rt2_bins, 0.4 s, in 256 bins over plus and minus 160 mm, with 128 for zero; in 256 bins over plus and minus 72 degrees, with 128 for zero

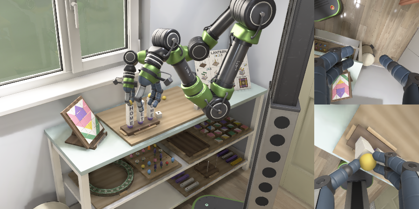R 626 -44 208, 1 -13 -99, 10 -99 13, 18, tips 0 -17 144, 12 18 146, -12 17 146. L 386 449 498, 6 4 -100, 39 92 6, 43, tips 0 30 146, 12 -30 146, -12 -29 146. Base. Camera 104 1421 1075, 21 -84 -49, -96 -26 3

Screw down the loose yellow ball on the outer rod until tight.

0 129 128 128 128 128 83 249 128 128 129 128 128 128 128 128 128 128 128 128 128 128 128 168 128 128 128 128 128 128 128 128 128 128 128 128
